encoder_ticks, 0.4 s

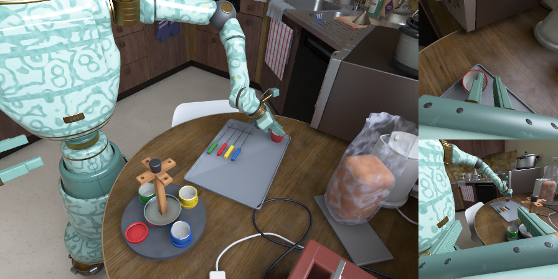R joints 30 48 -35 107 -68 79 -110, 376 -107 262, -22 97 -7, 97 22 11, 110. L joints 75 76 -112 92 41 -69 -39, 431 626 65, 33 65 -68, 89 -45 0, 20. Torso joints 328. Base. Camera 938 8 648, -65 41 -64, 52 85 1
2390,2589,1654,3269,1273,2951,798,110,2899,2908,778,3091,2517,1265,1601,20,328,0,0,2048

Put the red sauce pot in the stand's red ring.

2390,2590,1654,3269,1273,2951,797,110,2871,2878,773,3049,2495,1294,1621,20,328,0,0,2048
